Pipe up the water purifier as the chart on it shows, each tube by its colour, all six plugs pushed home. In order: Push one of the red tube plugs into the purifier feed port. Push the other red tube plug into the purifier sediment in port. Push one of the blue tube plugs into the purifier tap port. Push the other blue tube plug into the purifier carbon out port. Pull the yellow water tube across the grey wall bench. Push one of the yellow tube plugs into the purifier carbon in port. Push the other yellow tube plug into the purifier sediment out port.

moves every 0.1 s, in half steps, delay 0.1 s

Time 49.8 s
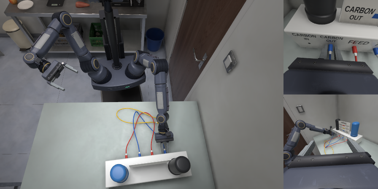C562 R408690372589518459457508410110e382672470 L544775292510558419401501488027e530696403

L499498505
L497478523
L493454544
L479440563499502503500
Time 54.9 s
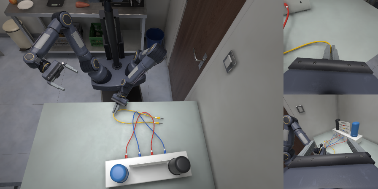C562 R408690372589518459457508410110e382672469 L453774357457557430415500552005e524680419

L428442433498530501500
L427454432498534501500
L428464433500536500500
L427470436500538500500
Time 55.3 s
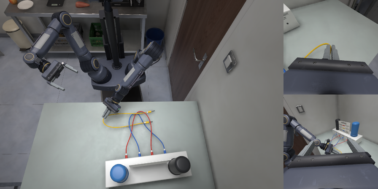C562 R408690372589518459457508410110e382672469 L440764344445557440426500567005e520680417

L428474441498540501500
L426482451499540503500
L425488463499538503500
L422496481498538501500e467556445
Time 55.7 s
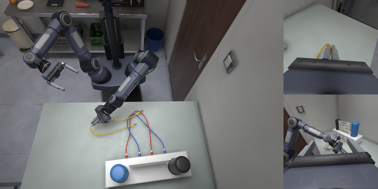C562 R408690371589518459457508410110e382672469 L422759330428558460451500587005e511691403

L418502500498538501500e462558448
L414514516500538500500
L412524536500538500500
L413532554501538502500
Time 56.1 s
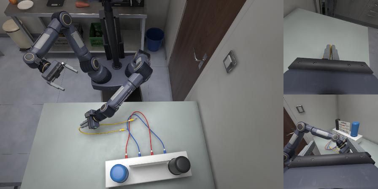C562 R408690371589518459457508410110e382672469 L404761331420558482478500597005e501703394

L420538569499534503500
L431542580498532501500
L447544587500530500500
L466546592500528500500
